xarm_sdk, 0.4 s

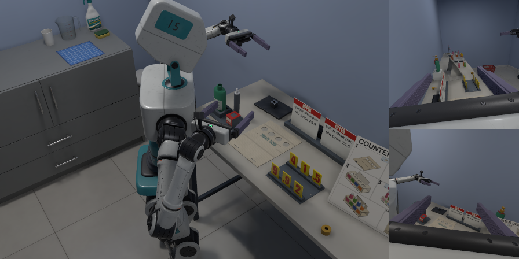R 270 -250 480, 59 81 -7, 81 -59 4, 128. L 454 348 379, 47 -88 -7, -88 -48 7, 128. Base. Camera 115 -1384 1323, 1 78 -63, 100 -5 -4
right.set_servo_cartesian([269.6, -250.3, 480.5, 150.4, -85.4, 83.7])
right.set_gripper_position(850)
left.set_servo_cartesian([454.4, 347.7, 379.3, 135.6, -84.3, -17.1])
left.set_gripper_position(850)
base.move(0.0, 0.0, 0.0)

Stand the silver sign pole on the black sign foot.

left.set_servo_cartesian([446.3, 347.6, 375.7, 139.7, -84.1, -21.1])
left.set_gripper_position(584)
